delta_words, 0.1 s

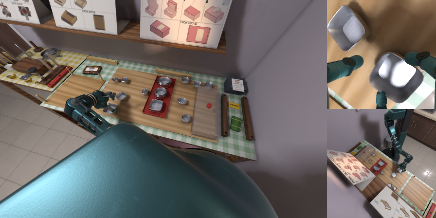R -344 594 392, 10 94 33, -26 34 -90, 75, tips 0 -40 151, 42 24 152, -42 24 152. Base. Head 49 59. Camera 651, 0 85 52, 100 0 0

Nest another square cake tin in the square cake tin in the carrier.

R right 19 up 13 away 2 tipaway 0 close 11t500494501i498499500m502499500 B500500500 E499500
